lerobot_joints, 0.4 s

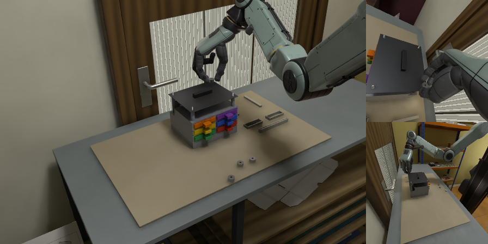R joints 0 39 77 34 -101 -61, 704 119 161, -1 -2 -100, 30 95 -3, 17, tips 20 38 149, 30 74 150, 8 74 150, -13 48 79. Torso joints 748. Base. Camera -287 491 654, 82 -22 -53, -29 -95 -6
{"j1.pos": -0.1, "j2.pos": 38.7, "j3.pos": 77.2, "j4.pos": 34.5, "j5.pos": -101.4, "j6.pos": -61.2, "grip.pos": 14, "thumb_x.pos": 19.8, "thumb_y.pos": 38.1, "thumb_z.pos": 148.9, "index_x.pos": 30.4, "index_y.pos": 73.7, "index_z.pos": 149.7, "middle_x.pos": 7.9, "middle_y.pos": 74.0, "middle_z.pos": 149.7, "ring_x.pos": -13.3, "ring_y.pos": 48.4, "ring_z.pos": 79.3, "t1.pos": 748.5, "forward.pos": 0.0, "left.pos": 0.0, "turn_left.pos": 0.0}

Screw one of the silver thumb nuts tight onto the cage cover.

{"j1.pos": -0.3, "j2.pos": 38.2, "j3.pos": 77.8, "j4.pos": 33.9, "j5.pos": -100.7, "j6.pos": -59.6, "grip.pos": 8, "thumb_x.pos": 19.9, "thumb_y.pos": 38.5, "thumb_z.pos": 148.6, "index_x.pos": 30.4, "index_y.pos": 68.7, "index_z.pos": 149.8, "middle_x.pos": 7.9, "middle_y.pos": 69.0, "middle_z.pos": 149.7, "ring_x.pos": -13.3, "ring_y.pos": 48.4, "ring_z.pos": 78.5, "t1.pos": 748.5, "forward.pos": -0.1, "left.pos": 0.0, "turn_left.pos": 0.0}
